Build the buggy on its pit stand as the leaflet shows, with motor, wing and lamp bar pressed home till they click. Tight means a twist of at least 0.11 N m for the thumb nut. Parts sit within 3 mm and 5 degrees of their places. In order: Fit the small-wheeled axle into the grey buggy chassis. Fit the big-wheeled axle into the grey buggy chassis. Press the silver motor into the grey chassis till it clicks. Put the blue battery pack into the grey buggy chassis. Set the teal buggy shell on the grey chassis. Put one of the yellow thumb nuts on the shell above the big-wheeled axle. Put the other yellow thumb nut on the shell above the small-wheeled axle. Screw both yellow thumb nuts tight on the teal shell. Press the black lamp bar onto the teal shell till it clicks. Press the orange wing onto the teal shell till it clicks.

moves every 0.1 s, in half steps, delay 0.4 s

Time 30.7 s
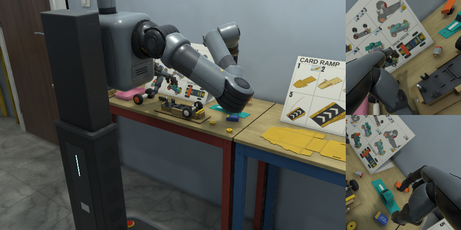C524 R552615610500600503524497597035t517510624i527579625m506544575r487540567e545594498 L480645650502600501439502421096t517537607i532370606m506369607r479369604e384574668

R443568578 L437510553
R446574575 L458516538500498502500
R451578569 L474520522
R461574553 L488512510
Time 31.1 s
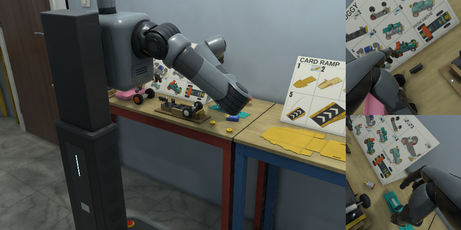C524 R539629627500600505517495598037t517510624i527583625m506544575r487540567e545605513 L460647666501600500440501420096t517537607i532370606m506369607r479369604e365559661

R474568536
R485554520 L500500498
R495538509
R500520502
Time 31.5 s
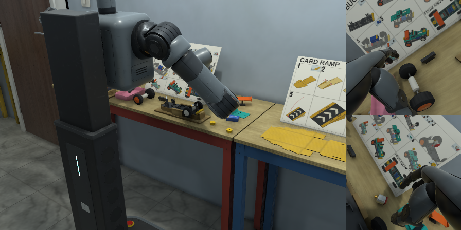C524 R528646641500600505517495598037t517510624i527583625m506544575r487540567e538614527 L454650672500600500441500419096t517537607i532370606m506369607r479369604e361556658

hold
hold
hold
L508510503
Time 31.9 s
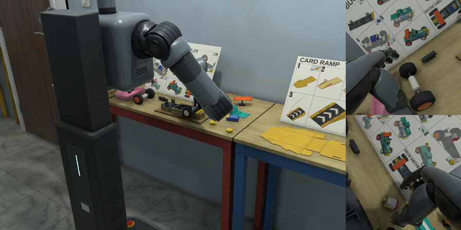C524 R526654644500600505517495598037t517510624i527583625m506544575r487540567e535616529 L454650671500600500441500419096t517537607i532370606m506369607r479369604e361556658

R500500500 L514520504
L516526504498500502500
L512526504
L508520503
L504512501
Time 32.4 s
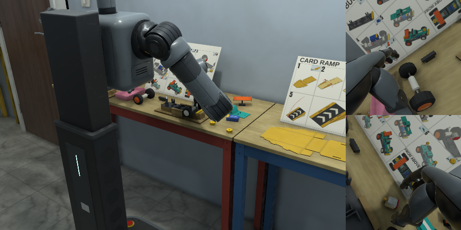C524 R526654644500600506517495598037t517510624i527583625m506544575r487540567e535617529 L455651672500600500441500419096t517537607i532370606m506369607r479369604e363559660

hold
hold
L500500500
hold
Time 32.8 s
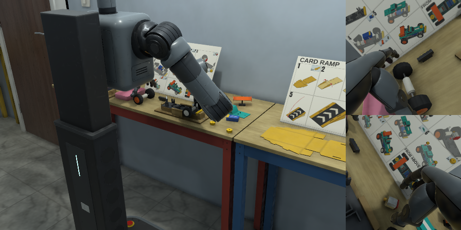C524 R526654644500600505517495598037t517510624i527583625m506544575r487540567e535617529 L457656673499600499441499419096t517537607i532370606m506369607r479369604e365562661

Lt501496505i500503504m500503505r500503504
Lt500490508
Lt500484511i500504504m500503505r500503504
Lt500485509i500504504m500506505r500503504
Lt500490506i500504504m500507505
Lt500493503i500504503m500508504r500501502
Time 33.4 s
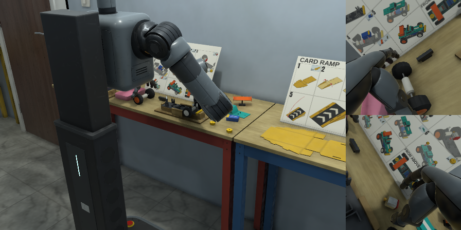C524 R526654644500600505517495598037t517510624i527583625m506544575r487540567e535617529 L457657673499600499441499419096t517532611i532372609m506370611r480371606e365563661

Lt499492503i500504503m500508504r500499500
Lt499491503i500504503m500508504r500498499
Lt499492503i500504503m500507504r500497499
Li499504503m500508504
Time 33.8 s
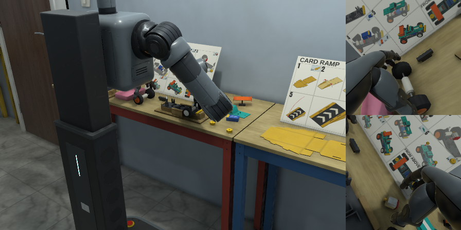C524 R526654644500600505517495598037t517510624i527583625m506544575r487540567e535617529 L457657672499600499441499419096t517518620i531377613m506378617r480374610e365563661

Lt501495502i499504503m500508503r500498499
Li499504503r500497499
Lt502495502i499505503
L498500500r500497498
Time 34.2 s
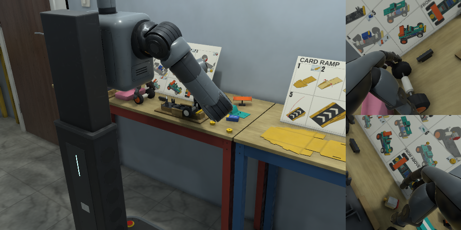C524 R526654644500600505517495598037t517510624i527583625m506544575r487540567e535617529 L457657673500600499441499419096t516514622i530381617m506382620r480370609e365563661

L498490500i499506503
L500476498
R500500500 L505458495
L512448486e500470502
